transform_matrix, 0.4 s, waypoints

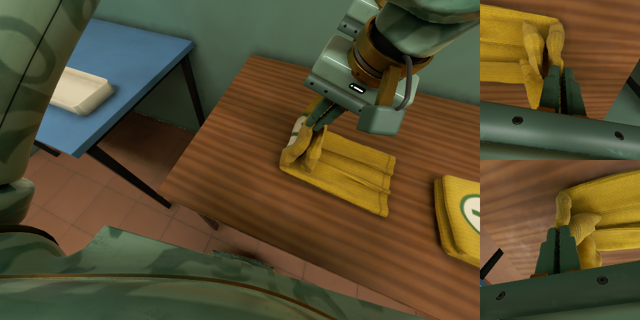R 587 -110 191, 1 21 -98, -27 -94 -20, 3. L 430 -65 193, 17 15 -97, 27 94 20, 4. Base. Head 14 60. Camera 191 15 422, 48 12 -87, 24 -97 0
right matrix: 0.964 -0.266 0.009 0.587 -0.262 -0.943 0.207 -0.110 -0.047 -0.202 -0.978 0.191; gripper: 0.003
left matrix: -0.948 0.266 0.174 0.430 0.293 0.944 0.155 -0.065 -0.123 0.198 -0.973 0.193; gripper: 0.004
base: 0.000 0.000 0.000
head: 0.244 1.047

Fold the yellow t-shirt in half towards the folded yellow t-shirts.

right matrix: 0.964 -0.266 0.012 0.591 -0.262 -0.942 0.209 -0.078 -0.045 -0.204 -0.978 0.193
left matrix: -0.949 0.265 0.173 0.434 0.292 0.944 0.157 -0.033 -0.121 0.199 -0.972 0.194
base: -0.005 -0.029 0.000
head: 0.241 1.046
